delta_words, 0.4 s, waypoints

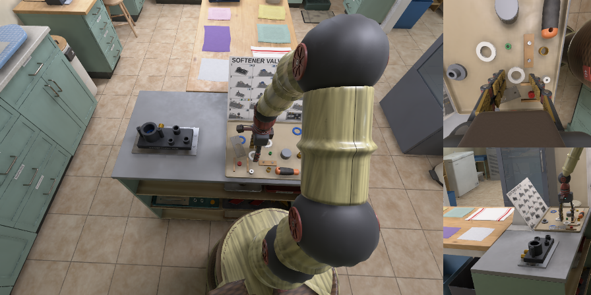R 150 813 466, 0 100 0, -4 0 -100, 58. Camera 862, 0 86 52, 100 0 0

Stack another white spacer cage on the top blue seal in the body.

R left 2 down 22 away 3
